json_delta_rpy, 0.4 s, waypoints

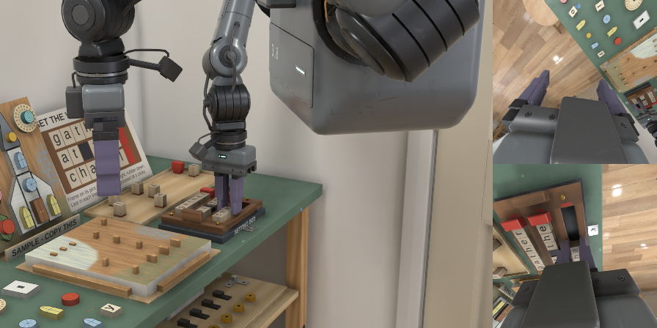R 86 -473 46, 0 0 -100, -78 63 0, 19. L 317 -46 268, 0 0 -100, 0 -100 0, 94. Base. Camera 319 927 587, -18 -94 -31, -98 19 0

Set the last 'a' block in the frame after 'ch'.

{"right": {"position": {"x": 0.0, "y": 0.0, "z": -1.0}, "grip": 0.32}, "base": {"forward": -0.1, "left": 0.2, "turn_left": 0.0}}
